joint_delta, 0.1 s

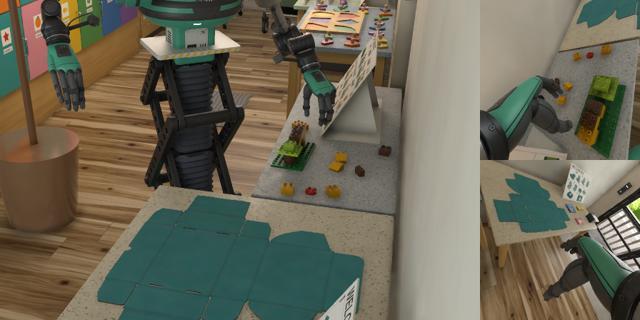R joints 8 141 -50 128 38 5 83, 330 -460 266, 0 0 -100, 100 0 0, 96, tips 15 -12 123, 21 106 124, 4 106 125, -13 107 122, -28 104 102. L joints -10 29 -9 129 9 -76 31, 396 229 125, 1 0 -100, -100 -10 -1, 62, tips 15 -8 124, 23 -84 125, 6 -84 125, -10 -40 66, -21 -39 60. Torso joints 336. Base. Camera 1891 -763 843, -81 40 -44, 44 90 2

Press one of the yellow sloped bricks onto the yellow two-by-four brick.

R500500500500500499500500 L519595529452707591337494t500494500i500502500m500503500l500500500 B500500500
